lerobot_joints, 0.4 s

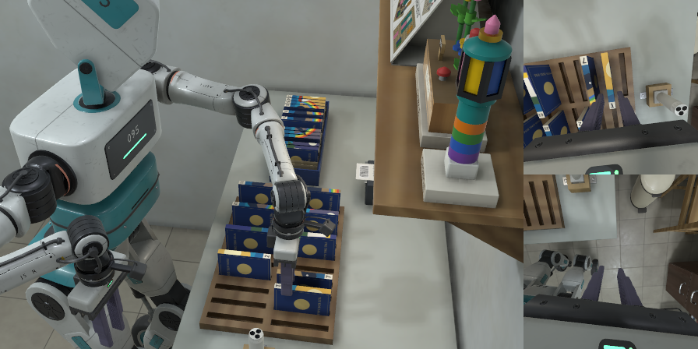R joints 88 93 -74 139 100 -99 47, 270 -350 181, 0 0 -100, 0 -100 0, 32. L joints 94 -5 -101 54 100 -82 70, 533 -46 108, 0 0 -100, 21 -98 0, 32. Torso joints 322. Base. Camera 841 -971 1191, -29 73 -62, 93 36 -1
{"right_j1.pos": 87.7, "right_j2.pos": 93.2, "right_j3.pos": -74.4, "right_j4.pos": 139.1, "right_j5.pos": 100.2, "right_j6.pos": -98.6, "right_j7.pos": 46.8, "right_grip.pos": 25, "left_j1.pos": 93.7, "left_j2.pos": -4.6, "left_j3.pos": -101.5, "left_j4.pos": 54.3, "left_j5.pos": 99.8, "left_j6.pos": -82.5, "left_j7.pos": 69.9, "left_grip.pos": 25, "t1.pos": 321.5, "forward.pos": 0.0, "left.pos": 0.0, "turn_left.pos": 0.0}

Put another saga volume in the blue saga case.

{"right_j1.pos": 87.7, "right_j2.pos": 93.2, "right_j3.pos": -74.4, "right_j4.pos": 139.1, "right_j5.pos": 100.2, "right_j6.pos": -98.6, "right_j7.pos": 46.8, "right_grip.pos": 25, "left_j1.pos": 92.9, "left_j2.pos": -4.6, "left_j3.pos": -101.7, "left_j4.pos": 54.3, "left_j5.pos": 99.3, "left_j6.pos": -81.8, "left_j7.pos": 70.0, "left_grip.pos": 25, "t1.pos": 321.5, "forward.pos": 0.0, "left.pos": -0.1, "turn_left.pos": 0.0}
